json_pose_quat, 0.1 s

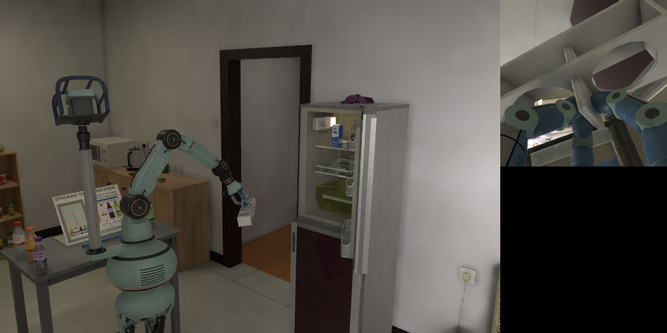R -41 -624 1050, -31 -48 -82, 3 -87 49, 2, tips 0 -7 145, 12 8 147, -6 2 146. Base. Camera -1992 556 1761, 83 -52 -21, -53 -85 0
{"arm": {"position": [-0.041, -0.624, 1.050], "rotation": [0.254, 0.954, -0.025, -0.158], "gripper": 0.002, "thumb": [0.000, -0.007, 0.145], "index": [0.012, 0.008, 0.147], "middle": [-0.006, 0.002, 0.146]}, "base": [0.000, 0.000, 0.000]}

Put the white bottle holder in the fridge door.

{"arm": {"position": [-0.041, -0.625, 1.050], "gripper": 0.017, "thumb": [0.000, 0.012, 0.133], "index": [-0.015, -0.007, 0.128], "middle": [0.018, -0.010, 0.126]}, "base": [-0.023, -0.025, -0.024]}
